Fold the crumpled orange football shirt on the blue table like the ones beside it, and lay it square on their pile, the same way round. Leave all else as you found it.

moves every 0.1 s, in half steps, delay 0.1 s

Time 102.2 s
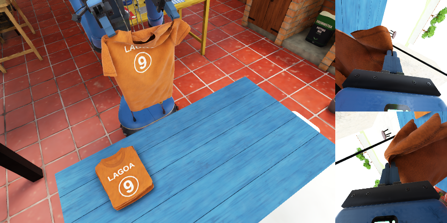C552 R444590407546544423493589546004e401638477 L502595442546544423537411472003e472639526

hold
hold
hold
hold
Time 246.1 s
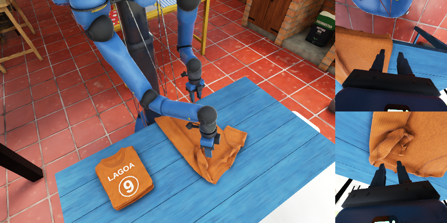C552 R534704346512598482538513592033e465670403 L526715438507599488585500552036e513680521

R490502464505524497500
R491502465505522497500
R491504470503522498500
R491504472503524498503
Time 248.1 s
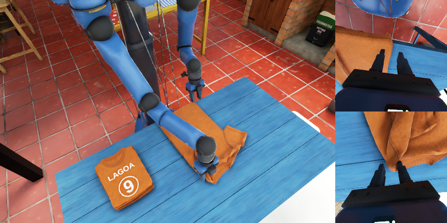C552 R529719326508599489584500555036e468662389 L526715438507599489585500552036e513680521

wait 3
R500500500500500500491
hold
hold
R500498500
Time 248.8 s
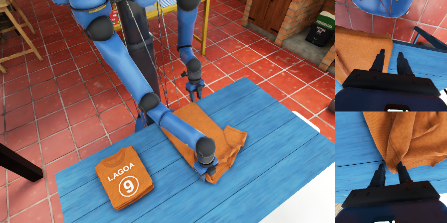C552 R529720326508599489584500555036e468662389 L526715438507599489585500552036e513680521

hold
hold
R498500501500500500490
hold
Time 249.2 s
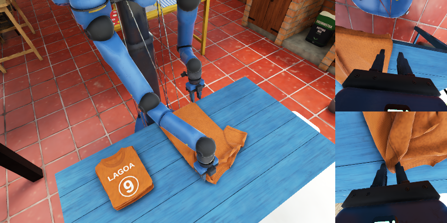C552 R529720326508599489584500555027e468662389 L526715438507599489585500552036e513680521

hold
hold
R500498500500500500492
hold
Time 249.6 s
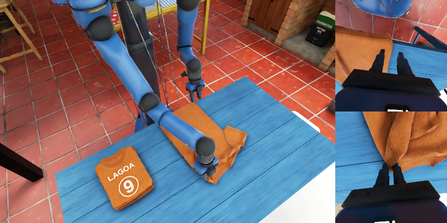C552 R529720326508599489584499555010e467662390 L526715438507599489585500552036e513680521

hold
R500500500
R500500500500500500495
hold
hold
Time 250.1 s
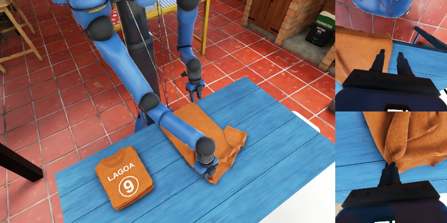C552 R529720326508599489584499555004e468662390 L526715438507599489585500552036e513680521

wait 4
R499498498
R498496494
R495494489
R493492486
R491494484
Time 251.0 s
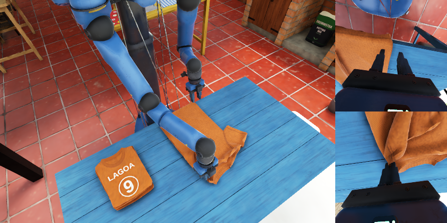C552 R528719325508599489584499555004e468661389 L526715438507599489585500552036e513680521

R494496485499500503500
R495500486
R494504487
R493506486
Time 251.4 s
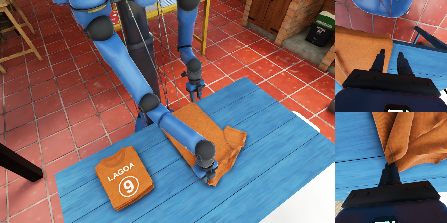C552 R527718321507599489584501555004e468659386 L526715438507599489585500552036e513680521

R493508486
R495508489
R497506492500500500510
R498502497499500498505
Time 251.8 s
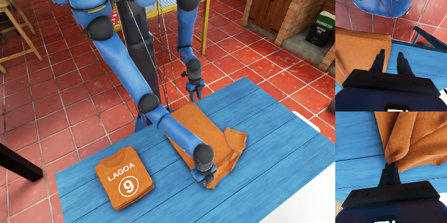C552 R525720319507599489584500555004e468658385 L526715438507599489585500552036e513680521

R500500500499500498510
hold
hold
hold
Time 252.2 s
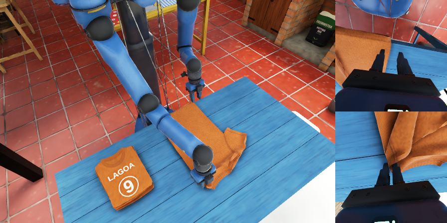C552 R525720318508599488584500555014e467658385 L526715438507599489585500552036e513680521

R500500500501500502507
hold
hold
hold
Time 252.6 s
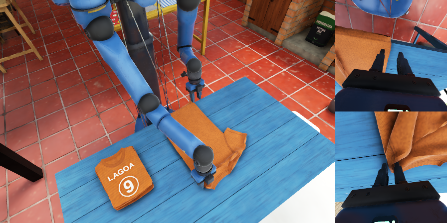C552 R525720318507599489584500555021e468658384 L526715438507599489585500552036e513680521

R498498501
R498490501499500498500
R500480500
R499468498496500498500
R499460498
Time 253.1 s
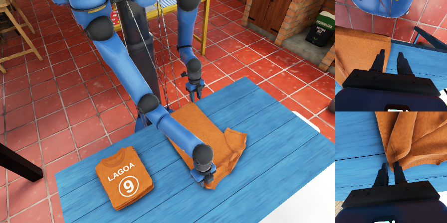C552 R525718318508599488584500555021e467658385 L526715438507599489585500552036e513680521

R497462499497500499500
R500466500499502498500
R499478503499504498500
R502484506499506498503
